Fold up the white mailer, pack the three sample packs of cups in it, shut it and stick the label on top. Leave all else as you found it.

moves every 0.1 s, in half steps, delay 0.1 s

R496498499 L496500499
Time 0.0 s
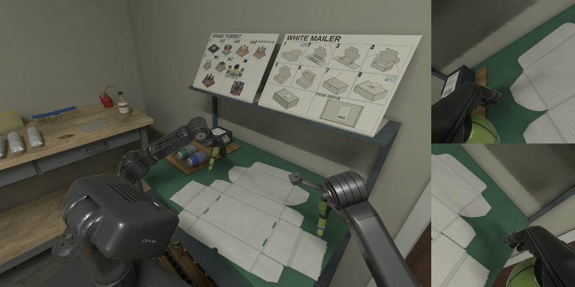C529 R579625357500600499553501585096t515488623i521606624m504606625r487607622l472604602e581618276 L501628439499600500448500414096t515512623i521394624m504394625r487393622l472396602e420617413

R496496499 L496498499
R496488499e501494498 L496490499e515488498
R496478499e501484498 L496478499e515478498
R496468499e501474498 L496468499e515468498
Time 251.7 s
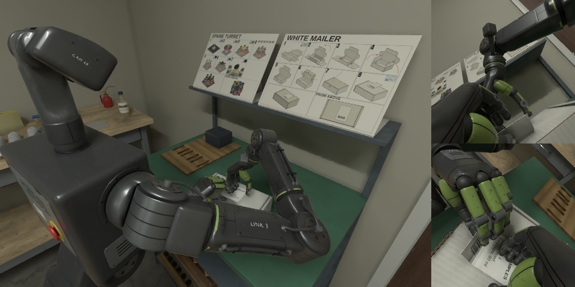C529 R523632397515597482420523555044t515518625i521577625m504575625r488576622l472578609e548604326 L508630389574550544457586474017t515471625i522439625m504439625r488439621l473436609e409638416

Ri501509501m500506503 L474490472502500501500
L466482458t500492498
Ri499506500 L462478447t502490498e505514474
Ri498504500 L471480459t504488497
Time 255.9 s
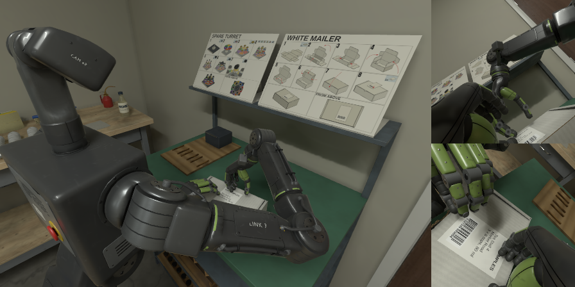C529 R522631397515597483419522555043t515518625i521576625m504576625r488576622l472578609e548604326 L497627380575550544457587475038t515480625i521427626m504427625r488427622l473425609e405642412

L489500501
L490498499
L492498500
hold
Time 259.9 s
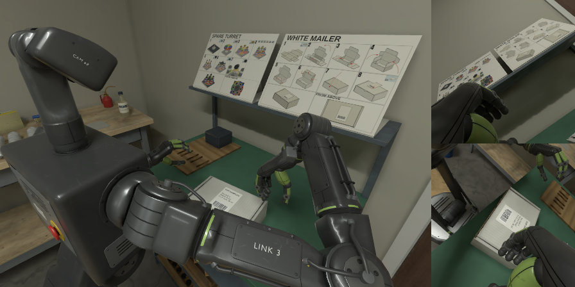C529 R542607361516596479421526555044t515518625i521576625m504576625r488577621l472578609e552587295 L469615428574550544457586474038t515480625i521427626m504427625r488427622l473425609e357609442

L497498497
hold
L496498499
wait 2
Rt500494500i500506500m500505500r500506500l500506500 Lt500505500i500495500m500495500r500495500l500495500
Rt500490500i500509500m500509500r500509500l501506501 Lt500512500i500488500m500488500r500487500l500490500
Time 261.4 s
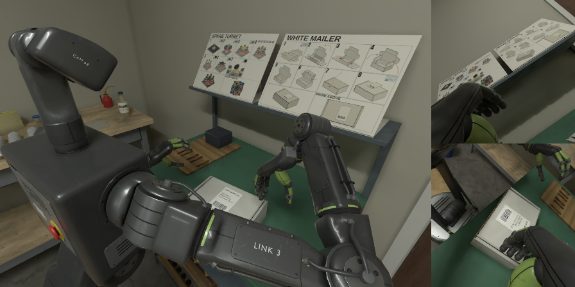C529 R542607361516596479421526555062t515508625i521585625m504585625r488586621l472588609e552587295 L469615428574550544457586474062t515492625i521415626m504415625r488414622l473412609e357609442

hold
hold
hold
hold
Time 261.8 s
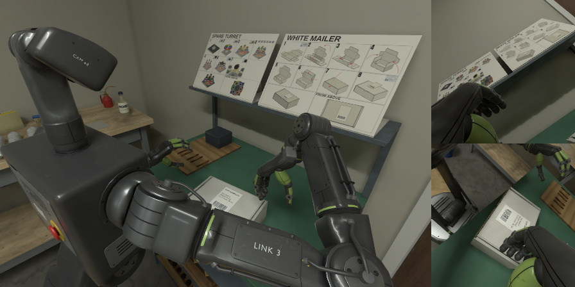C529 R542607361516596479421526555062t515508625i521585625m504585625r488586621l472588609e552587295 L469615428574550544457586474062t515492625i521415626m504415625r488414622l473412609e357609442

hold
hold
hold
hold
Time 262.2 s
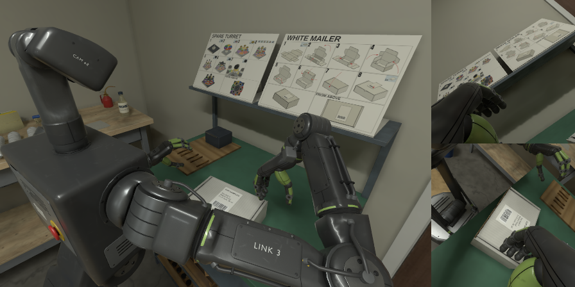C529 R542607361516596479421526555062t515508625i521585625m504585625r488586621l472588609e552587295 L469615428574550544457586474062t515492625i521415626m504415625r488414622l473412609e357609442

done
